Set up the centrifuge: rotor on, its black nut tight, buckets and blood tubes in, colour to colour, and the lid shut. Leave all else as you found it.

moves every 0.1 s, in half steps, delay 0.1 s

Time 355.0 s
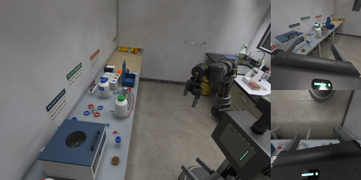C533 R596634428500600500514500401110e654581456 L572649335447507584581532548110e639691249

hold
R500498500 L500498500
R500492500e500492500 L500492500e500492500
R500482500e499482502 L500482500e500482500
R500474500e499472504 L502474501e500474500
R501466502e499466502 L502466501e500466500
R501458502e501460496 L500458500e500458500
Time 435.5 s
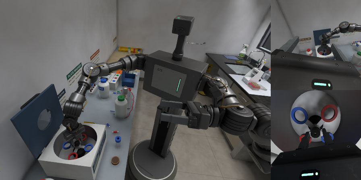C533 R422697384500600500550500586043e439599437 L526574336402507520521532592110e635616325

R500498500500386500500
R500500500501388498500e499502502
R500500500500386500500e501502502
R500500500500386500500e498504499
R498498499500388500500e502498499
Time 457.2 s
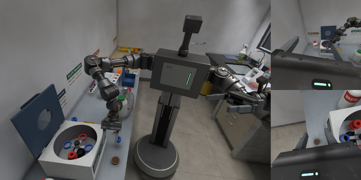C533 R474672370493579439400496506056e439593455 L578575350401507492494532595110e685616371

R501494511 B474501453
R498498506 L498498506 B470501445
B466502438
R499500502 B464502433
L501498504 B461503427
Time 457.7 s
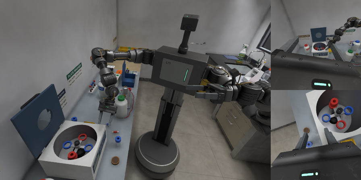C533 R458672412481579442404496527056e442593509 L555574372401507513514532594110e662616369

R503496505 L503496505 B458503423
B457503420
B457503421
B456503420
R501500498 B456503421
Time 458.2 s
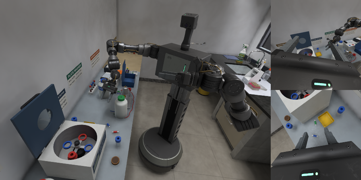C533 R451672476465579450416497554056e464593573 L532574408409507541541533585110e632616374

B457503422
B460503426
B462503431
B466503438
B468502444
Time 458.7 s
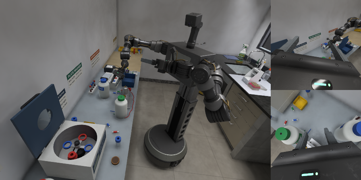C533 R462672536452579462434497575056e501593624 L520574448424507565563533570110e608616386

R500500494 B473502452
B477502460
L501502496 B482501468
L499502496 B487501478
R497500495 B492501487
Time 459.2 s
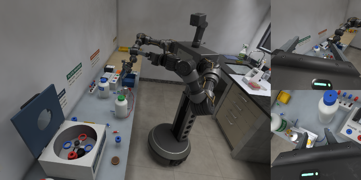C533 R475671565446579469447496584056e522593643 L520574470435507576573533560110e598616394

L498502493
R497500495
hold
hold
hold
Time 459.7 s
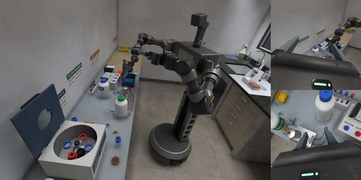C533 R477672568446579471448496586056e526593646 L520574472437507577574532558110e597616395

hold
hold
hold
R525528507504492495500 B500500500
R549556516505482489516
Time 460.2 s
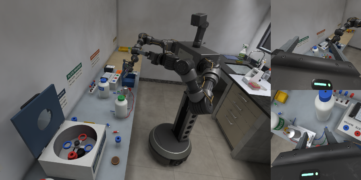C533 R477672569446579471449496586056e526593646 L520574473437507577575532558110e597616395

R564574525508478486500
R563572527509478484500
R564572525509478484500
R563570520506478485500
R555560518506480487500e509522511
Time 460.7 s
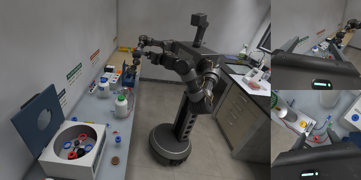C533 R491688574461586469434498575072e529600651 L520574473437507577575533558110e597616395

R543548517505484489500
R524528509
R512512503
hold
R500498500
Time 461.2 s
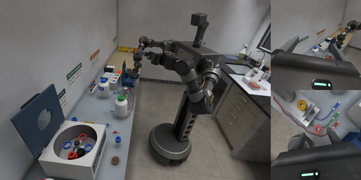C533 R500698577470590468427500568072e530604653 L520574473437507577575532558110e597616395

hold
hold
R493534496500500500486
R485568494
R483580493
